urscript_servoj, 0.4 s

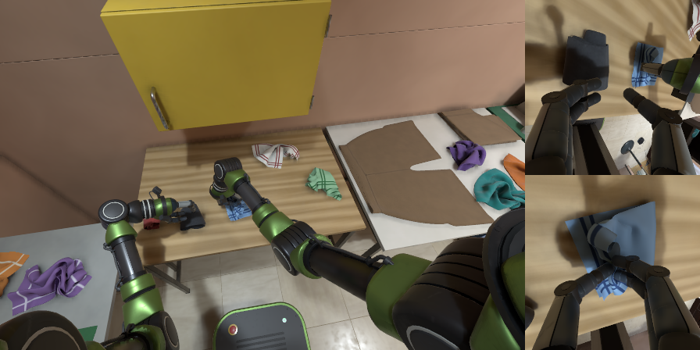R joints -27 28 61 22 -81 110, 573 41 812, 3 -27 -96, 9 -96 28, 0, tips 0 -7 142, 12 7 144, -12 8 144. L joints 22 2 101 70 -97 92, 511 207 899, 24 -43 -87, 18 -86 48, 31, tips 0 24 146, 12 -23 147, -12 -24 147. Torso joints 658. Base. Head -9 54. Camera 106 -10 1654, 57 -9 -82, -15 -99 0
servoj([-0.4787, 0.4946, 1.0691, 0.3927, -1.4099, 1.9201]) # right
rq_move(255) # right
set_thumb([0.000, -0.007, 0.142]) # right
set_index([0.012, 0.007, 0.144]) # right
set_middle([-0.012, 0.008, 0.144]) # right
servoj([0.3758, 0.0262, 1.7550, 1.2205, -1.6950, 1.6093]) # left
rq_move(193) # left
set_thumb([0.000, 0.024, 0.146]) # left
set_index([0.012, -0.023, 0.147]) # left
set_middle([-0.012, -0.024, 0.147]) # left
set_torso([0.658])
set_base([0.000, 0.000, 0.0000])
set_head([-0.1517, 0.9508])

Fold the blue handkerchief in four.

servoj([-0.4613, 0.4892, 1.0726, 0.3950, -1.4146, 1.9029]) # right
set_thumb([0.000, -0.004, 0.141]) # right
set_index([0.012, 0.005, 0.144]) # right
set_middle([-0.012, 0.006, 0.144]) # right
set_thumb([0.000, 0.023, 0.146]) # left
set_middle([-0.012, -0.023, 0.147]) # left
set_base([0.000, 0.000, -0.0006])
set_head([-0.1517, 0.9495])
